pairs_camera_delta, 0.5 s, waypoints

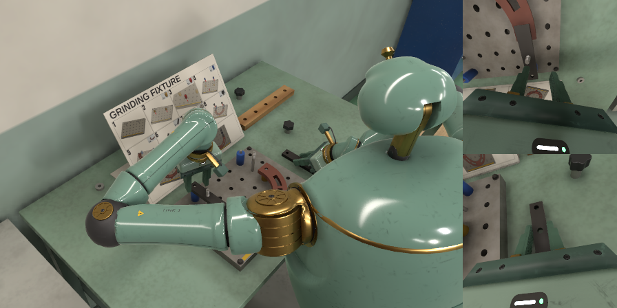R 223 17 1348, -59 11 80, 66 -51 55, 27. L -91 79 1099, -8 68 73, -87 31 -38, 40. Base. Camera 960, 3 -72 -70

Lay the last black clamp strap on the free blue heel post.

R: position x=+0 y=+0 z=+1 grip=-26 | L: position x=-63 y=+11 z=-15 rotation rx=+1.7 ry=+15.9 rz=+27.7 grip=+8 | base forward=+0 left=+0 turn_left=+0.0
